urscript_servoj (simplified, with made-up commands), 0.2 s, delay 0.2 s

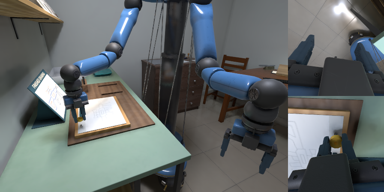R joints -12 37 50 0 -87 -60, 630 -96 89, 0 0 -100, 95 -30 0, 27. L joints 41 26 73 0 -99 -41, 467 553 115, 0 0 -100, 0 -100 0, 94. Torso joints 729. Base. Camera 922 507 481, -73 -54 -41, -60 80 1
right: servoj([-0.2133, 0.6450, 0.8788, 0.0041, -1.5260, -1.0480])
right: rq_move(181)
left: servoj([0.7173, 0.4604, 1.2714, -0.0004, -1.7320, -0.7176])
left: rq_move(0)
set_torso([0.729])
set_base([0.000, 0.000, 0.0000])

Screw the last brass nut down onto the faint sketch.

right: servoj([-0.2070, 0.6430, 0.8433, 0.0044, -1.4883, -1.0571])
right: rq_move(255)
set_base([0.000, 0.000, 0.0003])
